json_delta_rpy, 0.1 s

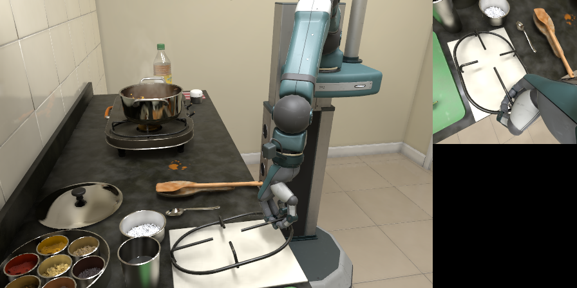R 653 -297 895, 64 22 -74, -62 -41 -66, 0, tips 18 40 106, 20 49 107, 7 44 64. Base. Camera 1195 -513 1343, -90 12 -41, 13 99 0

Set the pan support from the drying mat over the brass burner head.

{"arm": {"position": {"x": 0.7, "y": -2.9, "z": 9.2}, "rotation": {"roll": -2.3, "pitch": -3.8, "yaw": 0.1}, "thumb": {"thumb_x": 0.0, "thumb_y": 1.1, "thumb_z": -0.5}, "index": {"index_x": 0.0, "index_y": -1.0, "index_z": -1.0}}}
